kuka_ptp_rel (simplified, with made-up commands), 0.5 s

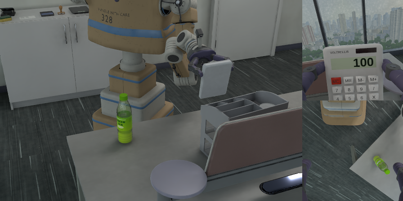R joints 158 -18 -136 55 69 94 -154, 286 45 473, 0 6 -100, 2 100 6, 126, tips 0 -74 146, 0 74 147. L joints 24 14 10 126 56 -53 49, 462 588 346, 70 71 -5, 71 -70 -8, 82, tips 0 52 146, 0 -47 146. Torso joints 363. Camera 1449 920 785, -77 -43 -47, -49 87 0

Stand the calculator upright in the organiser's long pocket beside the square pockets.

R: PTP_REL {A1 -0.16, A2 0.05, A3 -0.02, A4 -0.10, A5 -0.05, A6 0.09, A7 -0.11}
L: PTP_REL {A1 -20.13, A2 1.30, A3 2.95, A4 2.69, A5 -4.32, A6 21.93, A7 19.11}
L: GRIP(67.6)
